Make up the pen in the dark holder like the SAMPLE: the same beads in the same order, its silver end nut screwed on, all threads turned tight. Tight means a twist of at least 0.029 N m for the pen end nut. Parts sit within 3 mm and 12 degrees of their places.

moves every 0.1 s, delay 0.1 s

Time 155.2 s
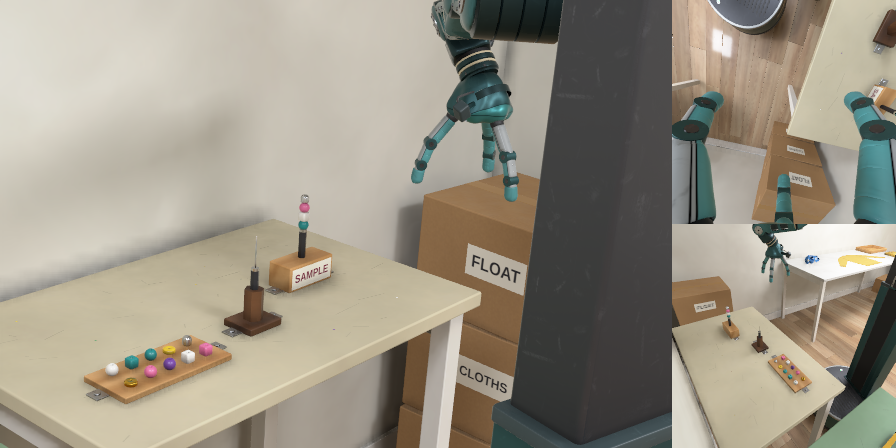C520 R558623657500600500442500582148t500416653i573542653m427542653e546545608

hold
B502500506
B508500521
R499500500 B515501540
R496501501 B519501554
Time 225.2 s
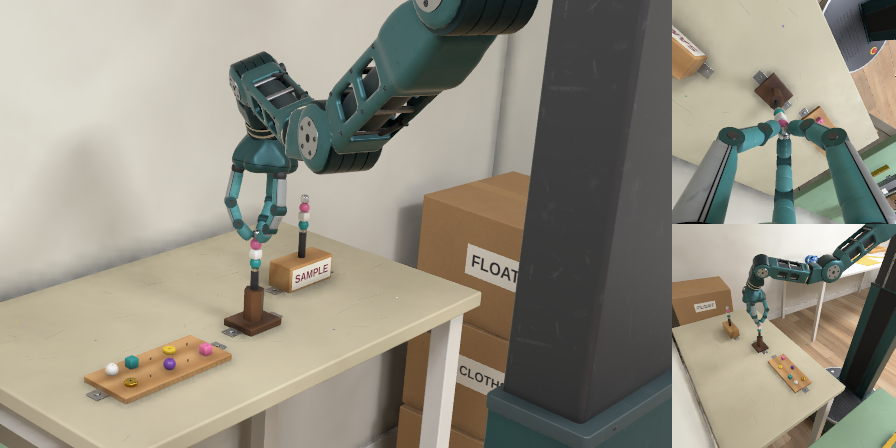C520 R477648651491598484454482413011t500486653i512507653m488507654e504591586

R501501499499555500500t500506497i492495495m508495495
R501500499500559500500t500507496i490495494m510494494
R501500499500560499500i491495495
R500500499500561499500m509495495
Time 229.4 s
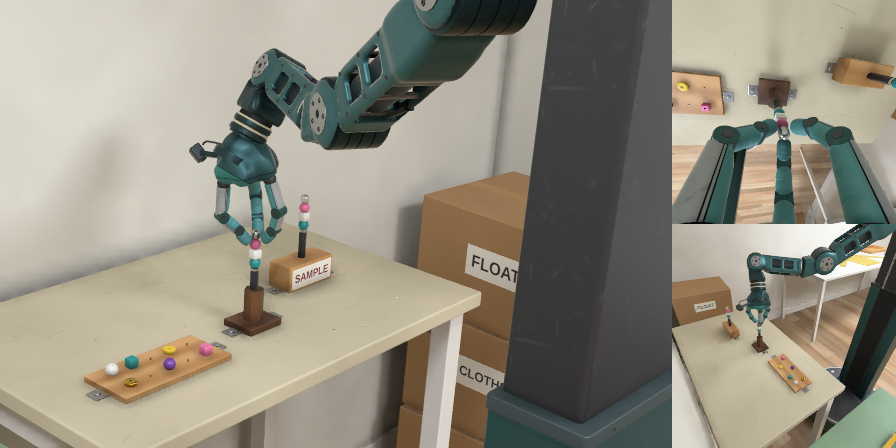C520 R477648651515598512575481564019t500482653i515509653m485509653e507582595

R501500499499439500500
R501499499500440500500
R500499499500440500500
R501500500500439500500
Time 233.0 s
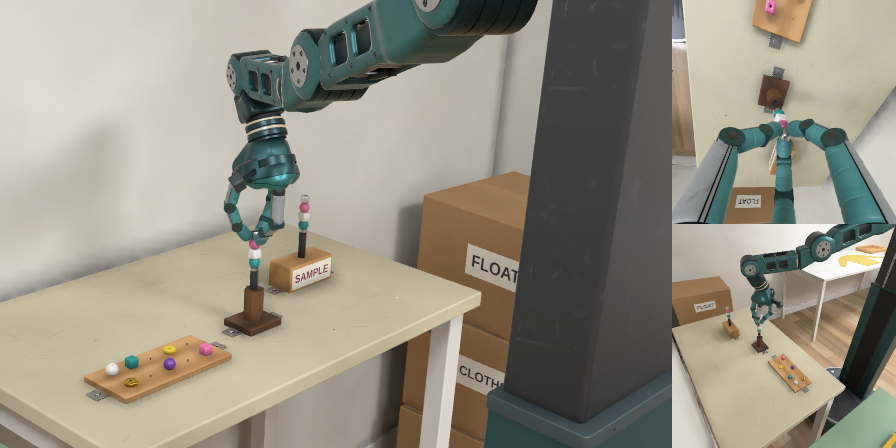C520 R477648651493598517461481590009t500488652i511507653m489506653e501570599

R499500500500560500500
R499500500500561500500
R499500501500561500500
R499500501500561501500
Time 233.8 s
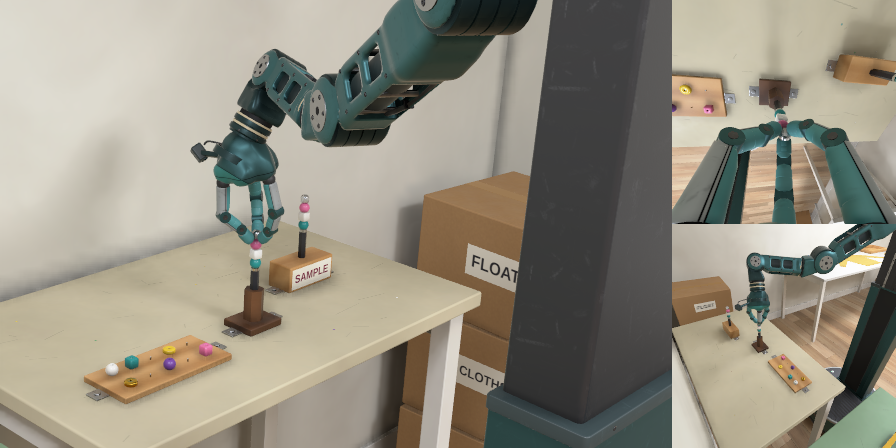C520 R477648651518598505593482533009t500488652i511506652m489506653e508585592

R501500501501561500500
R501500500500559500500
R501500500500551500500i487493492m517490489
R500500500500540500500
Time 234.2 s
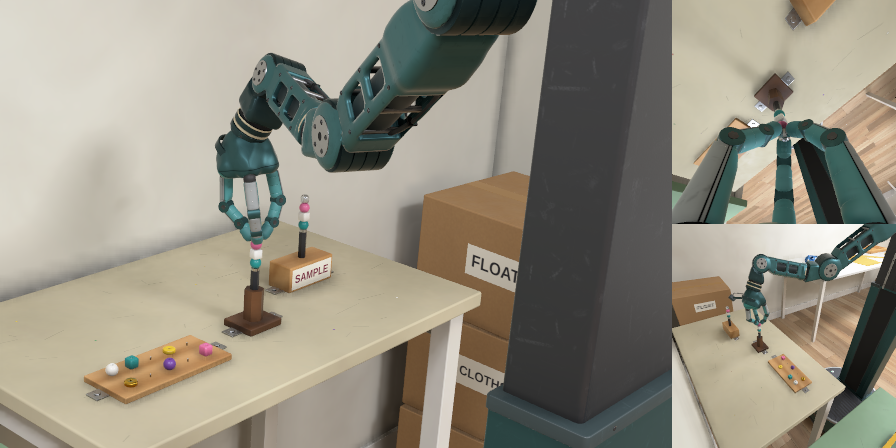C520 R477648651516598490585481450009t500488652i510506652m488507653e509592587

R500500500501523500500
hold
hold
hold
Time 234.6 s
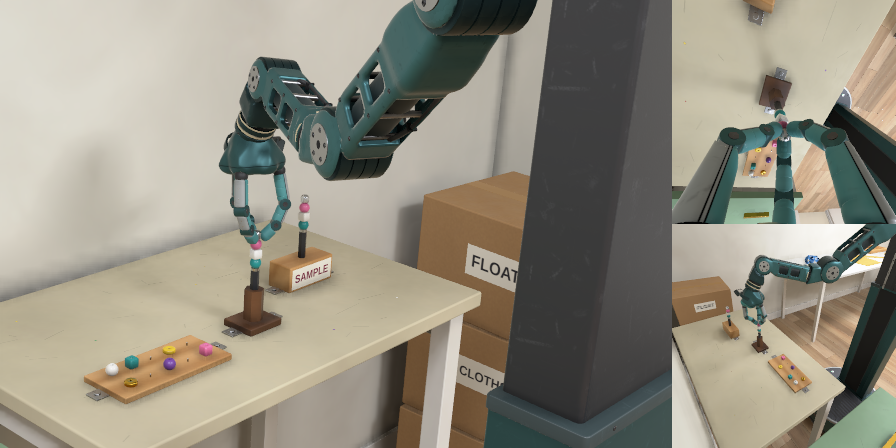C520 R477648651511598486561482422009t500489652i511506652m488507653e508593586

hold
Rt500507497i489494494m513492492
Rt500502499i496498498m505497498
Rt500499500i501500500m499500500
Rt500499500i501501500m499501500
R500498499t500498500i501501500m499501500
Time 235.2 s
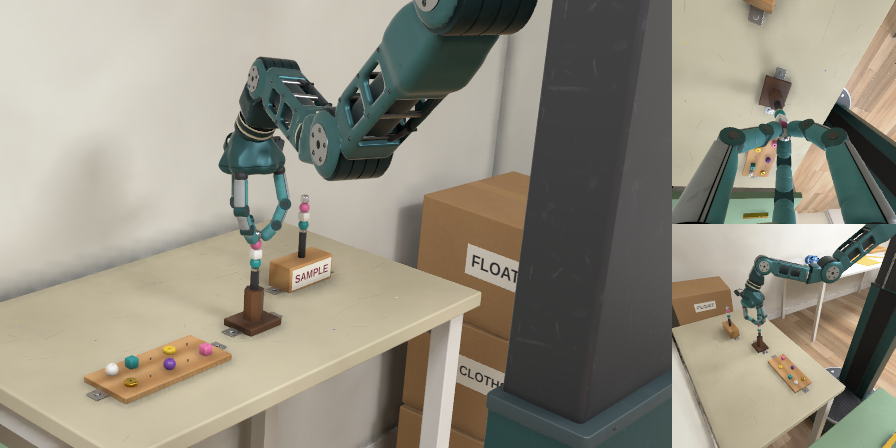C520 R477648651511598486561482423011t500487652i512507652m487507654e508593586

R500495499t500498500i502501500m498501500
R500491500t500494499i505503499m495503499
R500485500t500488500i509505500m491505499
R501477499t500484500i513508500m487507499
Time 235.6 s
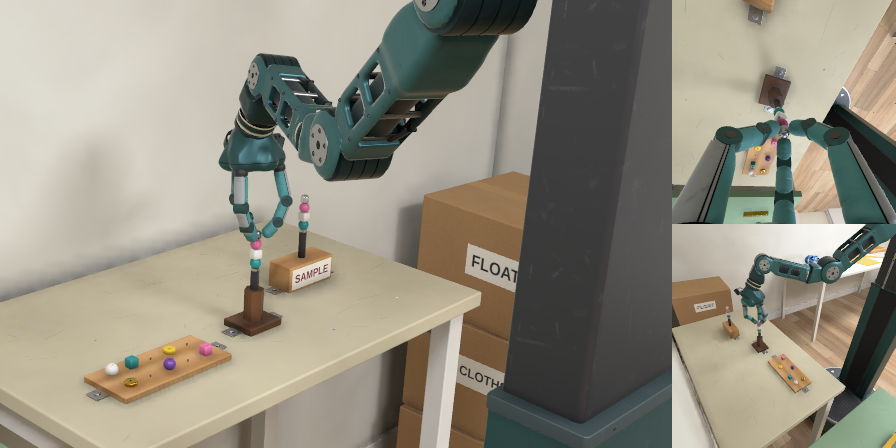C520 R477647651511598486561482423016t500484652i514508652m485509653e508593585

R502470497t500486501i512507501m488507500
R504469491
R507473486
R507482484t500499500i502501500
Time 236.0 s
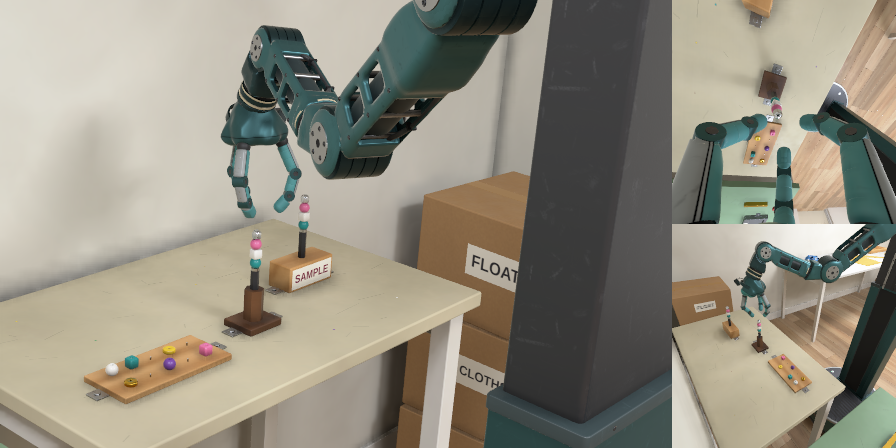C520 R478635649511599486561483423047t500468653i527516653m472516653e508593586

R506489488
R503496493499500499500
R501498498
hold
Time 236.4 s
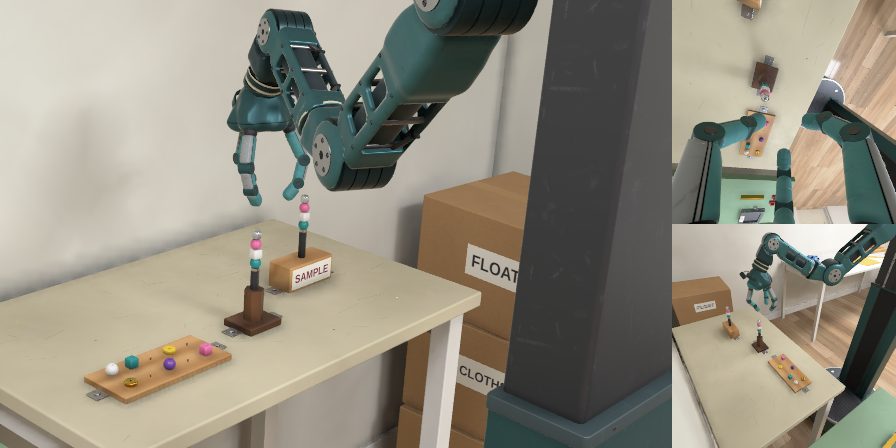C520 R480630644511598486561482423050t500467653i529517653m471517653e509596583

hold
hold
hold
hold
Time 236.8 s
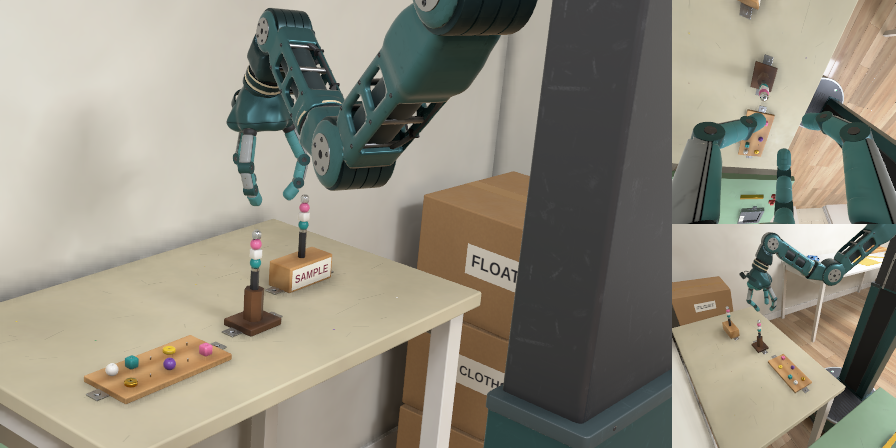C520 R480630644511598486561482423050t500467653i529517653m471517653e509596583

hold
hold
hold
hold
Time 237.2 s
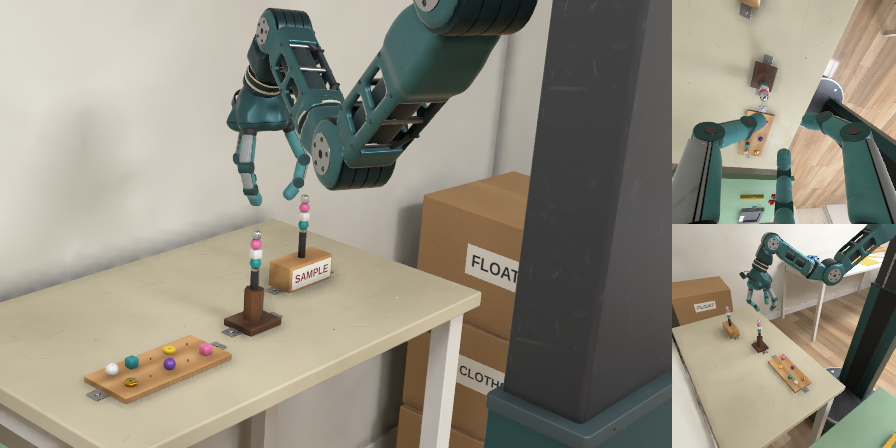C520 R480630644511598486561482423050t500467653i529517653m471517653e509596583

hold
hold
hold
hold
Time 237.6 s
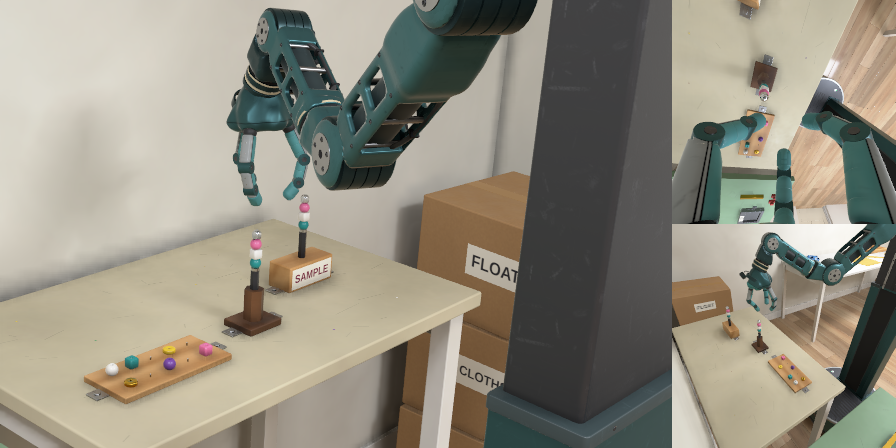C520 R480630644511598486561482423050t500467653i529517653m471517653e509596583

done
